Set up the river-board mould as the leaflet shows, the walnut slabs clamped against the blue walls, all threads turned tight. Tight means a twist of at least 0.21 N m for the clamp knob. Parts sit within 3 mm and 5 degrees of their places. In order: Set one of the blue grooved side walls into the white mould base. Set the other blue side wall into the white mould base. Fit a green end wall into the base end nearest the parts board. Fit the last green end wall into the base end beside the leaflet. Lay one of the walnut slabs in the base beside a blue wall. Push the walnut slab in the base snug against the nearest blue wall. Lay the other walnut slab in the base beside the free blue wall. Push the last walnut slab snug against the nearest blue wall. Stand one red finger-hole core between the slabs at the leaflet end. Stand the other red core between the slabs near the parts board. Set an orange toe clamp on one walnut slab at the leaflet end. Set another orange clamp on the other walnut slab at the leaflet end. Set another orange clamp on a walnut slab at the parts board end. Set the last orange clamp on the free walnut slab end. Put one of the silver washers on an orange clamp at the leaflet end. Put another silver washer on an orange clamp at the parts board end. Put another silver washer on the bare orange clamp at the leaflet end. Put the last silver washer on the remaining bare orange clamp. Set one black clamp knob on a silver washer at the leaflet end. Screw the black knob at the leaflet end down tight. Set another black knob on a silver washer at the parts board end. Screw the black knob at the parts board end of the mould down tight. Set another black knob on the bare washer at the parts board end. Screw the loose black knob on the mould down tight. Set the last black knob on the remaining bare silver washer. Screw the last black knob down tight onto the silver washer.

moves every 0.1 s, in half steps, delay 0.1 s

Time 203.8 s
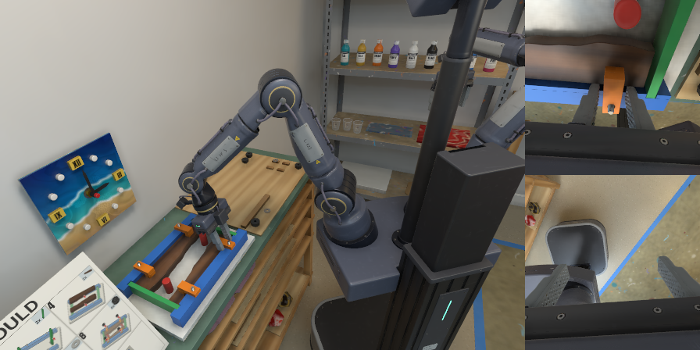C534 R658618512500600500598500520110e678561436 L461668408523597488546500589032e507561421

L527446541505508504500
L544462565507514508500
L555486586509516509500
L560502593511518510500
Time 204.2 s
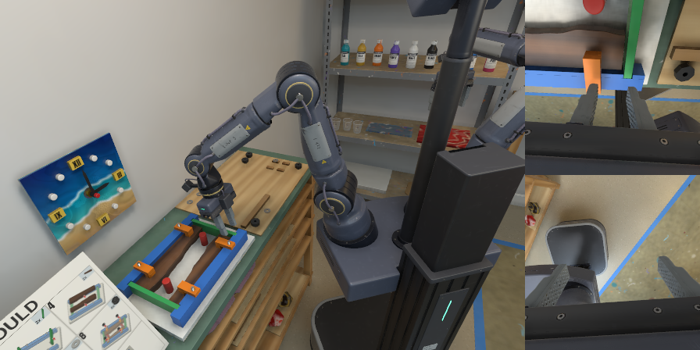C534 R658618512500600500598500520110e678561436 L466660417519598490551499586035e518557417

L559506595510520511500
L560508593510520511500
L558508592508518511500e525498485
L558508592508518511500
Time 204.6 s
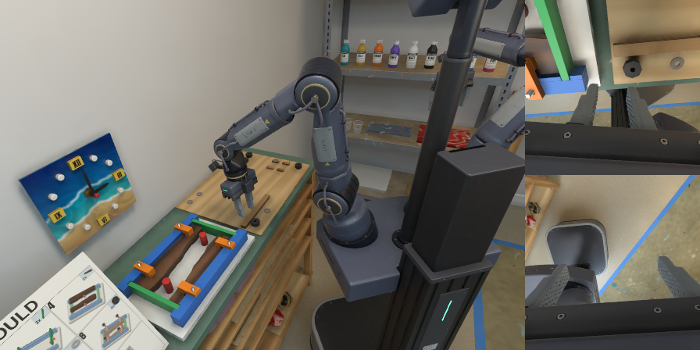C534 R658618512500600500598500520110e678561436 L478661436510599494562498578035e528555411

L554510587508516511500
L548522576507514508500
L536534555506512507500
L519534531
